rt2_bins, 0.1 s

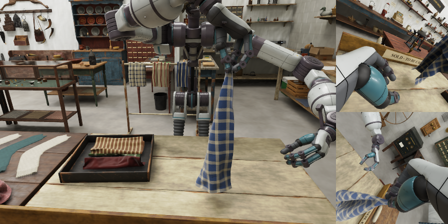R 824 119 1287, 33 0 -94, -17 98 -6, 0, tips 17 49 153, 31 61 154, 5 65 155. L 716 374 937, -4 -88 -48, -100 5 0, 29, tips 21 -33 153, 30 -83 154, 6 -83 155. Base. Camera 1499 11 1402, -93 -11 -36, -11 99 -2

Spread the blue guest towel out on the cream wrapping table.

0 134 128 130 128 128 128 254 128 128 128 128 127 128 128 128 128 128 128 128 128 128 128 191 128 128 128 128 128 128 128 128 128 128 128 128
